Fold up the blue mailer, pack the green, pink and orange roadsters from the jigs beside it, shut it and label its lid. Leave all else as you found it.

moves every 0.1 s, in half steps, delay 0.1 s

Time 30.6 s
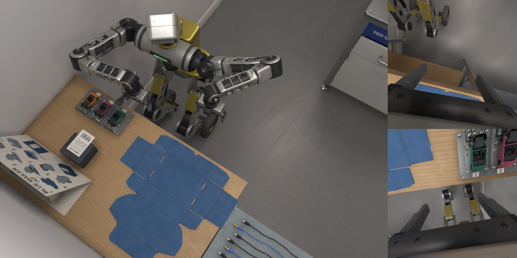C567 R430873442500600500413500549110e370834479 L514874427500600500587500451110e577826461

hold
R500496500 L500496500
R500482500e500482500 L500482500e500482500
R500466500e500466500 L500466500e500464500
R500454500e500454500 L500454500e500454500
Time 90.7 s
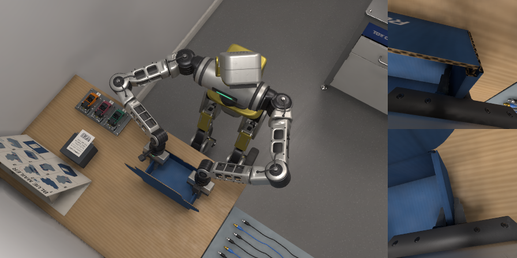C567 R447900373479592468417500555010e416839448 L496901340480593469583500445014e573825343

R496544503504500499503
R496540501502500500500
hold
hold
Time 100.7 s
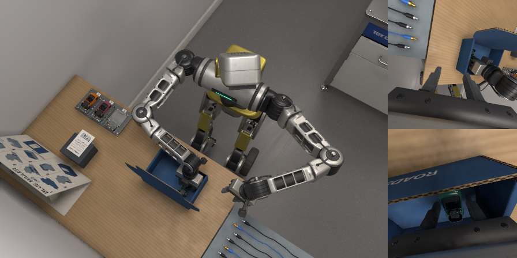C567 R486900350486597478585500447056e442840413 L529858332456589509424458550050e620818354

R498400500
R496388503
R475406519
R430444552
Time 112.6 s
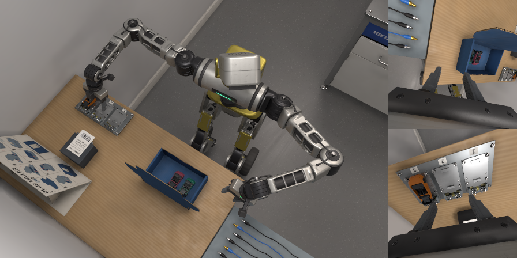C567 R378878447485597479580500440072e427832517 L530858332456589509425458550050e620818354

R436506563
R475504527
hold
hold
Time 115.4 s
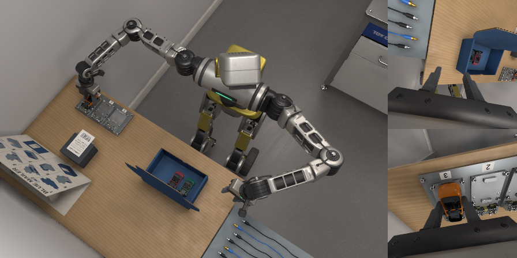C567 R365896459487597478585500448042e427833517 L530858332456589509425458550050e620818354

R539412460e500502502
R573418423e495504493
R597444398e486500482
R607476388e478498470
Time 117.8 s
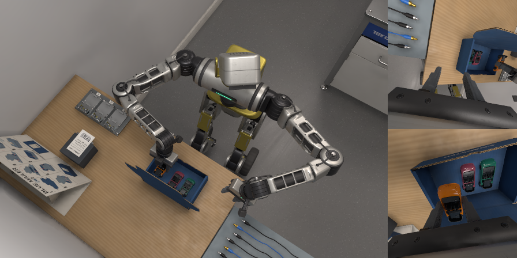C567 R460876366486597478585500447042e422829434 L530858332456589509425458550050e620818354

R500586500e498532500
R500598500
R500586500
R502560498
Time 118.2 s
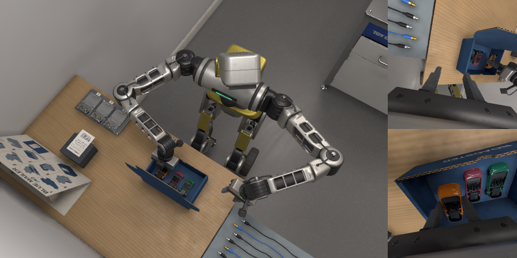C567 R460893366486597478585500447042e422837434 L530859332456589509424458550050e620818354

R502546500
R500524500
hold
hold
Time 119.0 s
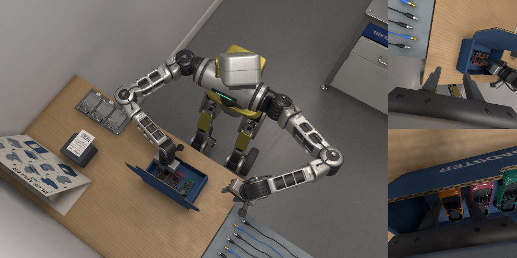C567 R460901366486597478585500447056e423840434 L530858332456589509425458550050e620818354

R500498500
R500462500
R498414500 L500500500500500500506
R498386502500500498500 L498500502
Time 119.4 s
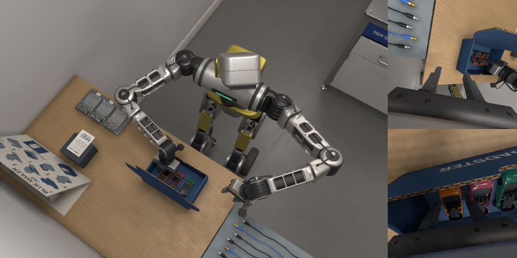C567 R460896366486597478585500447056e422836434 L529858332456589509424458550050e620818354

R495386505497500494500 L494500503500500502500
R476404523487500474500 L478498510506500511500
R452424546476498449500e444520635 L455494521514498522500e500504498
R431432564469496433500 L440490527517496527500e493508493
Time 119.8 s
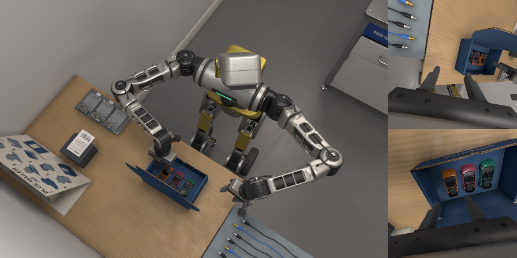C567 R458875368494596474585491447056e419830440 L528858333453588511426454549056e620819354

R422426572465496423500 L432488529520496531500
R427422558468502418484 L437486522530494531484
R440428529487512417500 L450476505551488525500
R457438496506518413500 L463466485570482517500
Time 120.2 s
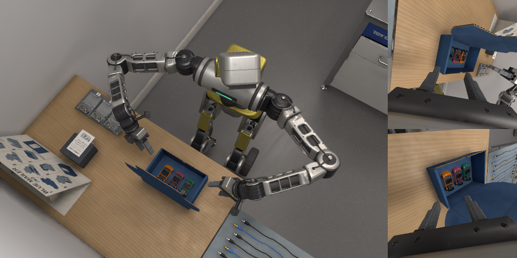C567 R442857382547574452560433457041e412837479 L513855339433570525438429534040e616823351

R469446473522520410500 L470458469586478512500
R475450462530522409500 L473452462594478511500
R474450460532522409500 L474448460596478511500
R480456457537522416500 L471454463588478504500
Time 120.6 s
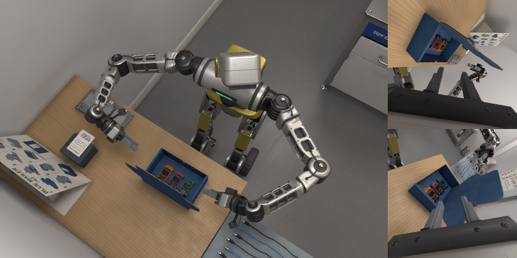C567 R435845377578539450501421439040e412841470 L506846332422539549444421474040e607829346

R492468455547520434500 L464466472577480490500
R503480453554516449500 L458478481569484475500e455490490
R507486452555514455500 L455486486565486469500e453484490
R507488452557512457500 L453486486563486468500
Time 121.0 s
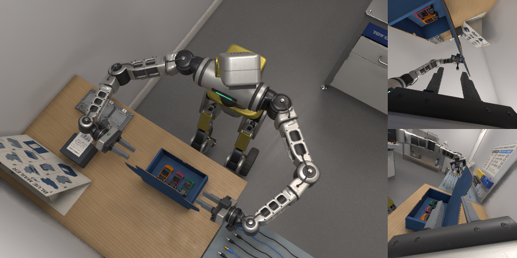C567 R433839367584518448460455420040e413842461 L499839326417518553445455430040e597829344

R507486452557512457500 L453488486563486466500
R507490462546512465500 L463490489552490472500
R505494481525506481500 L481496495528494487500
L496498499507498497500
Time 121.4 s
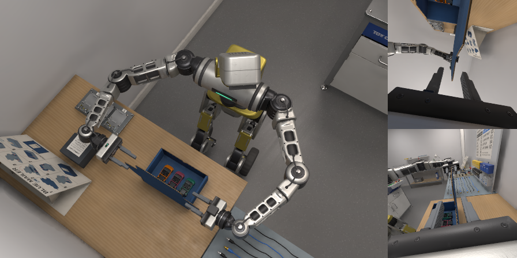C567 R435837358584514447447499415040e414840454 L490837324416514553446499416040e590827343

R500500500
L500500500
R506502497 L491500506
R524500487 L476500515
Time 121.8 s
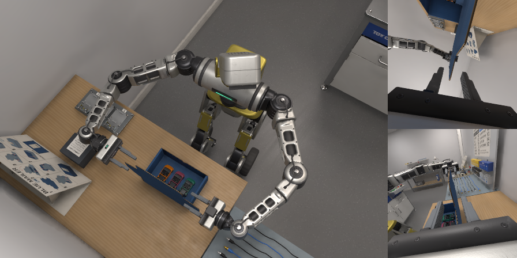C567 R435837358584514448447500415040e414840453 L490837324416514553447500415040e589827343

R536500477500502500500 L466500523
R540500474 L460502526
R533500480 L467500520
R517500491
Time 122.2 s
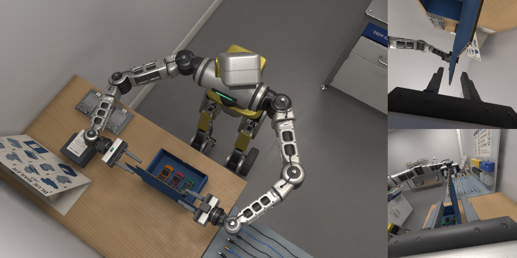C567 R441837354584514447447500416040e415840452 L483837328416514553447500415040e587827343

hold
hold
R500500500500500500460 L500500500500500500460
hold
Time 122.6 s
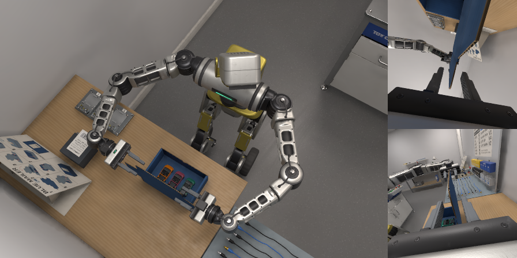C567 R443837353584514447446500416040e415841451 L481837329416514553447500415040e586827343

hold
hold
hold
hold
R500504502493500505500 L500504502493500503500
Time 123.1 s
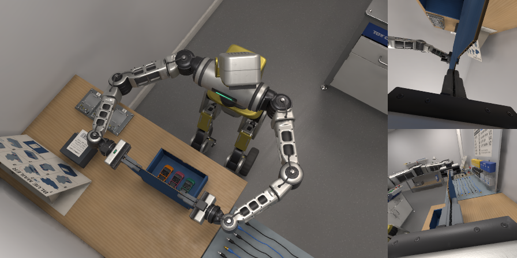C567 R443837353584514447446500416002e415841451 L481837329416514553447500415002e586827343

R503506504484500511500 L503508504485500509500
R505508507471500520500 L505510507471500518500
R508510511458500526500 L506510511458500526500
R508512513445500535500 L508514513445500535500
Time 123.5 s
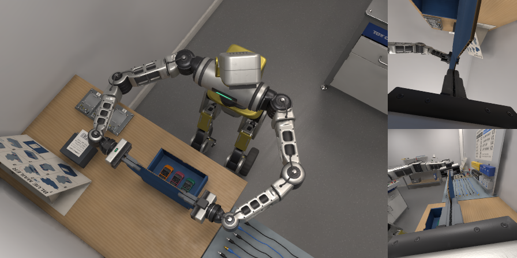C567 R444837354583514445447486416002e415842453 L482837330415514551447487416002e588828343

R509516515436500540500 L509516515436502540500
R509518515431500545500 L509520515431502543500e535530504
R509522515429500546500e500530535 L508522513429500546500
R508524511427500546500e503530526 L508524511427500546500
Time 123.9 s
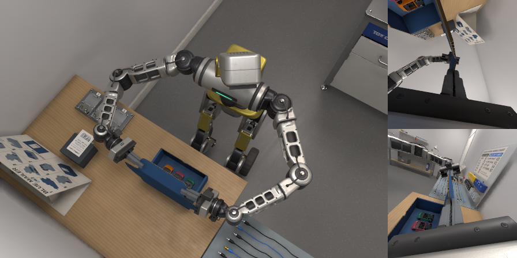C567 R446839357579511440458439434002e414847460 L484839333412511546458439433002e595833343

R506526509427500546500e506534521 L506526509427500546500
R503526506427500546500 L503528506427502544500
R503526504429500546500 L503528504429502544500
R500528500431500545500 L500528500429500544500
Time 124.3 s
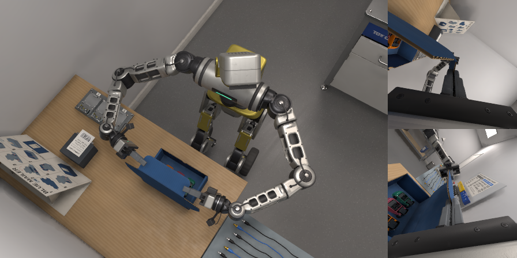C567 R448843360576503435485404477002e415854465 L485843336409504542486404477002e600842345

R500526498437500542500 L500526500434500541500
R500518498460500526500 L500518498460500524500
R500510498486500511500 L500510498485500509500
hold
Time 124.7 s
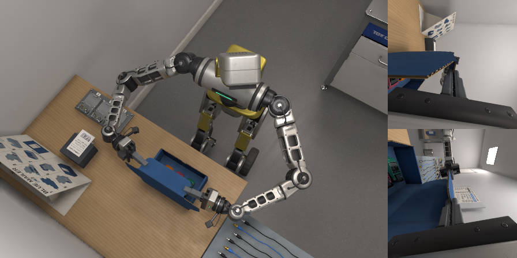C567 R448847360576496436512403520002e418862465 L486847336409497542513403520002e599852347

hold
R500504498500500500540 L500504498500500498540
R500504498500500500540 L500504498500500498540
R498502498500500500540 L500504498500500500540
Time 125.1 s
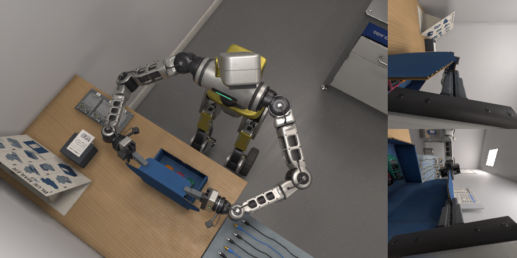C567 R448847360576496436513403521032e418862465 L486847336409497542513403521017e599852347

R498500500500500500518 L500504500500500500528
L500502500
R500500500
R496500501502498500539 L504500497502502498539
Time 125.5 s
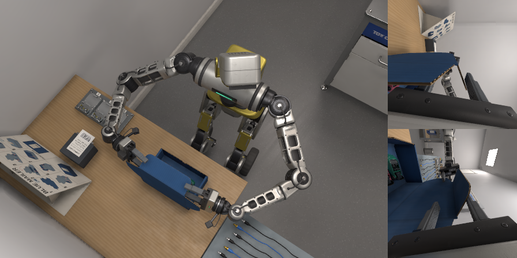C567 R448847360576496436513403521060e418862465 L486847336409497542513403521060e599852347

R478500510513490493500 L521500484511508492500
R457500522522482488500 L541500470520514486500
R444502527526480487500 L553502459523518483500
R438502530522482490500 L557502457521516484500
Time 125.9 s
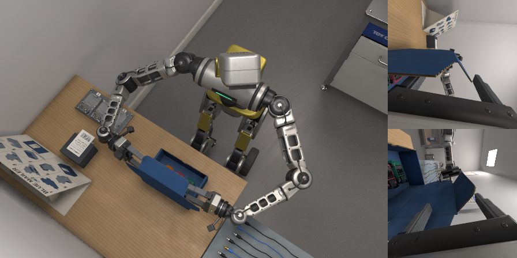C567 R441847363581499442506401511099e417859462 L492848331412499548507401510099e599849346

R429500534513490493500 L562500452512510490500
R424500530 L561500446
R439500501 L530498443
R460500471 L493500450
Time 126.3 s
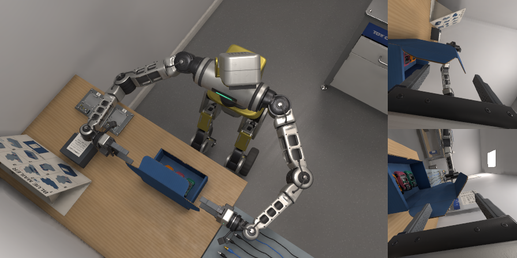C567 R426847369585500447501400503099e416855458 L504848320415500553501400502099e597847345

R480502471 L482502471
hold
hold
L498498500
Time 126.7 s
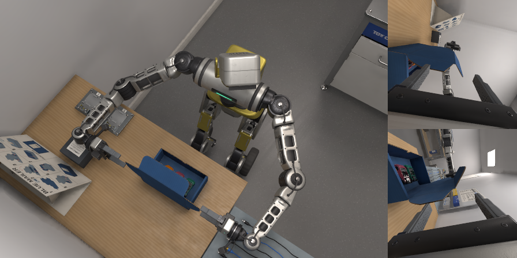C567 R422848365585500447501400503099e417854452 L502848315415500553501400502099e591847344

hold
hold
hold
R511500492502500500500 L491500508502500500500
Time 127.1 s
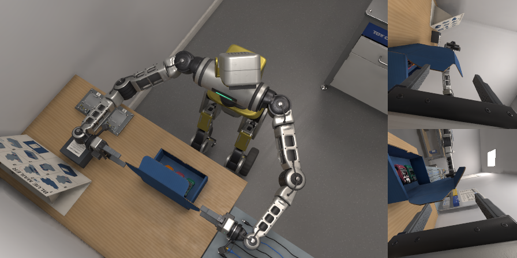C567 R423847365585500447501400503099e417854453 L502848315415500553501400503099e591846344

R520500488506500499500 L482500514505500495500
R521502494515500495500 L487502517512500490500
R523502502524498489500 L492502520519500482500
R527502503534498486500 L491502526528502476500
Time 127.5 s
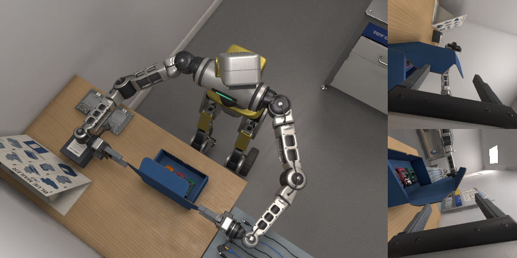C567 R425848365585503447499400492099e417854454 L501848317415503552493400495099e593846344

R533504500541498482500 L487504531533504471500
R538506499549498477500 L483506538540504466500e506484499
R545510500554496476500 L479510541546504461500e502478498
R551510492551494478500 L469512542542504462500e489484496
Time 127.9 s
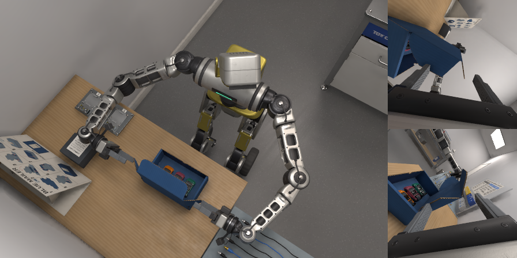C567 R432849365587509451486410458099e416852456 L498849324418509556468410469099e595842344

R558508483544494484500 L459510544533506467500e475490495
R558506475531494492500 L451508544522508476500e462492495
R554506474520492498500 L452506537511508484500e463488497
R535514481 L468514522502504491500e475498499
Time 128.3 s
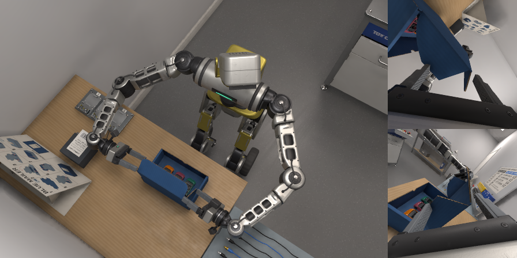C567 R444851361590515459483425436099e417851452 L489851333424515563450425457099e588839343

R515522495500498502500 L490522510498500498500
R505522505495500505500 L501522506494500503500
R506516509489500506500 L506518511489500508500
R512516518478502512500 L512514518480500514500
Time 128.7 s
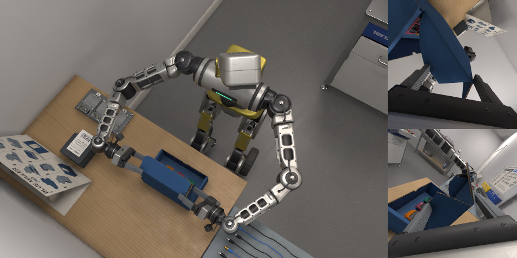C567 R447854361590516459486422438099e417853452 L488855335424516563451423460099e588841343

R517518527471502518500 L517516527471500518500
R521520535464500523500 L523522534464498523500
R521526539458500528500 L525528538458500526500
R518532541460498536500 L531532535451502519500
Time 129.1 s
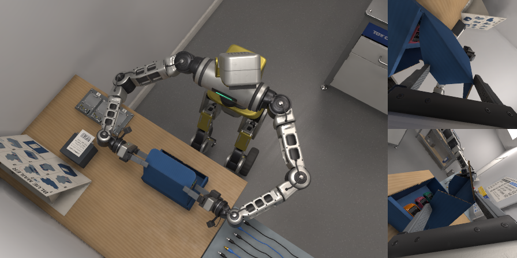C567 R450858367587519455497410457099e416855460 L492858341421519558463410478100e596843344

R512536544463496543500 L534536530443504513500
R506536544471496550500 L537538524440504505500
R501538540475498551500e494472556 L536538520441502501500
R504540530471500542500e498478553 L528540517450500507500
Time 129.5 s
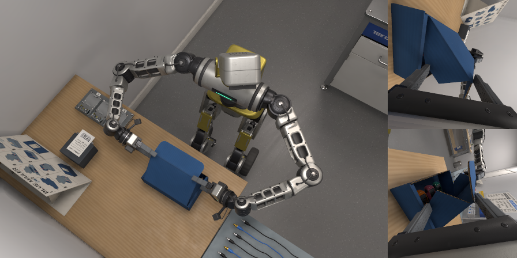C567 R453865376579535450530406481099e415854473 L499865347420535549470406518099e608843347

R506538521471500528500 L517538515462500515500
R504526511480500514500 L508526509478500512500
hold
hold
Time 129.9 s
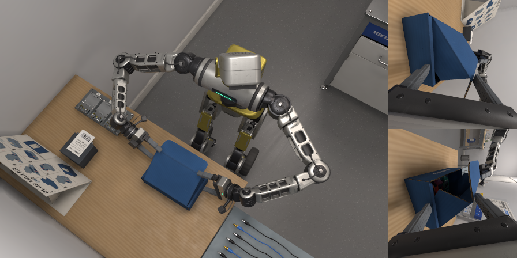C567 R454872380572539443546411497100e415851483 L502872350417540540477411540099e616844351

hold
R494476491520500488500 L494474491520500486500
R491450485540500476500 L491448483540500474500
R487436486544500473500 L492436481544500473500e459464479
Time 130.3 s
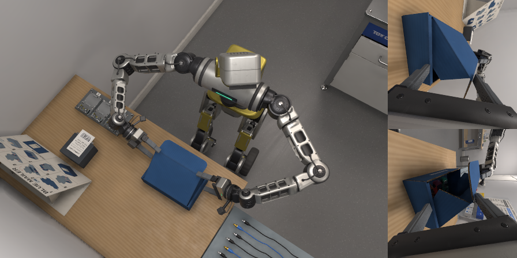C567 R453868379575540447541409488099e415851481 L501868349420541544471410532099e614843350

R483440497536500477500 L503442483536500477500e473466487
R461458521520498488500 L536458477520500488500e506478501
R445478543500496500500 L563482466504500497500
R460478538474480523500 L548506465489500504500
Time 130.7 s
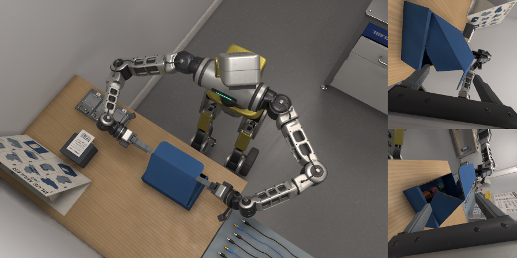C567 R445857382580541456530409470099e413847476 L508858343425541552459410512099e613836349

R490470522453460543500 L514520467481500506500
R503464507443450553500 L494532469477502506500
R505464507443448555500 L492532469477500506500
R505462507443450555500 L493530471477500508500
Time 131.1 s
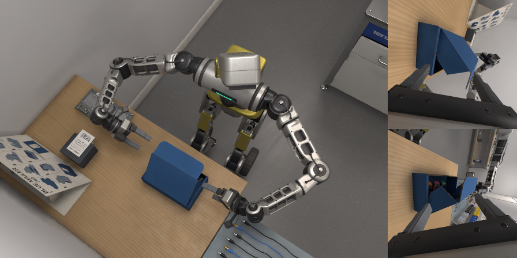C567 R444850386576554464562424519099e413845472 L509863336423545546463411526099e613838349

R505462507443450555500 L494528469477500508500
R503462506443450555500 L494530469477500506500
R506464501445450553490 L492528469479498506460
R525472481460458546500 L484530470486498503460
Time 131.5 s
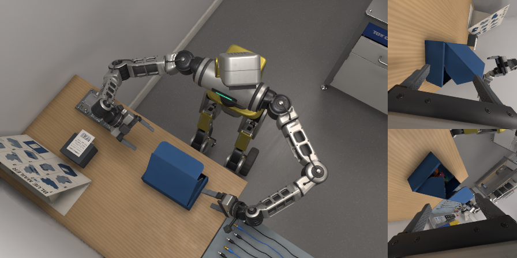C567 R444843387566567465570464562098e412843469 L508868330421547539468414539099e612839348

R549482458477470539500 L477530474496500499460
R573490435493480530500 L469530475503500495460
R588496425505488526500 L465532478509500492469
R595498419509492525500e537458383 L463532478513498492500
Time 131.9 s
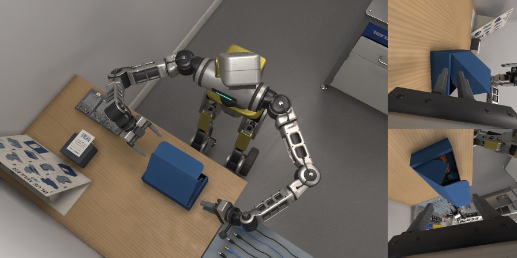C567 R456839377554578468560491579089e414839455 L503875325422549538467415541020e605842346

R595500419509492525500 L463532478513498492500
R593498420508492523500 L463530478513500492500
R592498418508494523500 L463530476513500492500
R592498418508494523500 L461530477513500492500
